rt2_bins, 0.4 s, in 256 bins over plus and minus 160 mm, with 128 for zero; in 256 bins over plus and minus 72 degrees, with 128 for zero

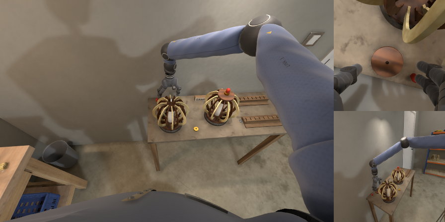R 851 89 92, -1 0 -100, -42 91 1, 112, tips 0 -68 177, 15 66 178, -15 66 178. Base. Head 8 53. Camera 134 7 860, 59 8 -80, 14 -99 0

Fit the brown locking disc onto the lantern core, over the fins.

0 132 124 109 128 128 127 67 128 128 128 128 128 128 128 128 128 128 128 128 128 128
